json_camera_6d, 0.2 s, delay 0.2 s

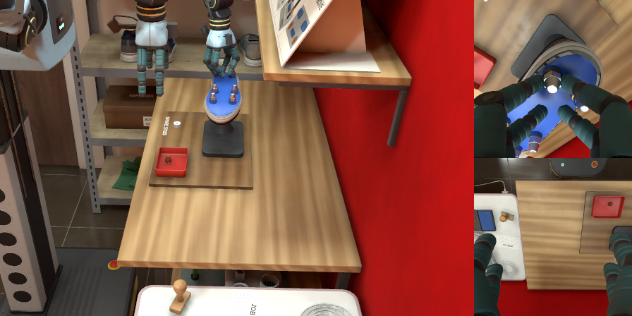R -183 -181 1165, -5 82 57, -2 -57 82, 112, tips 19 -66 131, 19 66 131, -19 66 131, -19 -66 131. L -45 -266 1619, 4 88 48, 78 -32 53, 14, tips 19 14 132, 19 -16 132, -19 -14 131, -19 13 131. Base. Camera 940, 5 -82 -57
{"right": {"position": [-0.183, -0.181, 1.165], "rotation": [-0.999, -0.026, -0.044, -0.022, -0.571, 0.821], "gripper": 0.112, "thumb": [0.019, -0.066, 0.131], "index": [0.019, 0.066, 0.131], "middle": [-0.019, 0.066, 0.131], "ring": [-0.019, -0.066, 0.131]}, "left": {"position": [-0.045, -0.266, 1.619], "rotation": [-0.623, -0.352, 0.698, 0.781, -0.323, 0.534], "gripper": 0.014, "thumb": [0.019, 0.014, 0.132], "index": [0.019, -0.016, 0.132], "middle": [-0.019, -0.014, 0.131], "ring": [-0.019, 0.013, 0.131]}, "base": [0.000, 0.000, 0.000]}

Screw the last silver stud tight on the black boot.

{"right": {"position": [-0.183, -0.181, 1.165], "rotation": [-0.999, -0.025, -0.044, -0.022, -0.571, 0.821], "gripper": 0.112, "thumb": [0.019, -0.066, 0.131], "index": [0.019, 0.066, 0.131], "middle": [-0.019, 0.066, 0.131], "ring": [-0.019, -0.066, 0.131]}, "left": {"position": [-0.058, -0.265, 1.615], "rotation": [0.118, -0.442, 0.889, 0.991, 0.112, -0.076], "gripper": 0.000, "thumb": [0.019, 0.005, 0.127], "index": [0.019, 0.000, 0.125], "middle": [-0.019, -0.001, 0.125], "ring": [-0.019, 0.000, 0.125]}, "base": [0.000, 0.000, 0.000]}
